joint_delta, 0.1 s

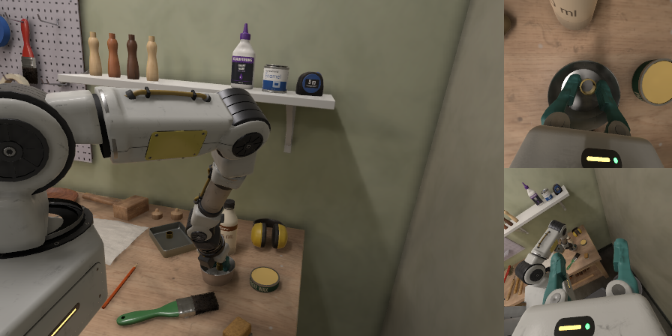R joints 73 85 138 120 137 -57 -4, 362 -57 647, 29 89 -34, 93 -34 -12, 72. L joints 37 83 -33 98 -31 -31 -113, 212 597 35, 17 47 -87, 94 -34 0, 21. Torso joints 894. Camera 338 -107 552, -8 95 -31, 99 11 8

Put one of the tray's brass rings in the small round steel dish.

L503525502476512501500490
